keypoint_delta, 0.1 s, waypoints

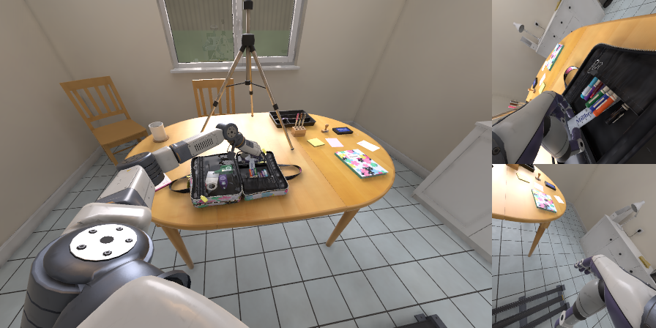R 580 355 24, 0 100 0, 58 0 81, 96, tips 15 -12 123, 21 106 124, 4 106 125, -13 107 122, -28 104 102. L 29 500 621, 0 96 27, -100 1 -2, 12, tips 18 -28 107, 17 -64 108, 6 -45 64, -10 -42 58, -22 -41 53. Base. Head 36 39. Camera 1301, 0 63 77, 100 0 0

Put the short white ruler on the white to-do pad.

R500500500 L499497520512501494489501493t500497498i500504498m500500500r500500500l501501501 B500500500 E499500
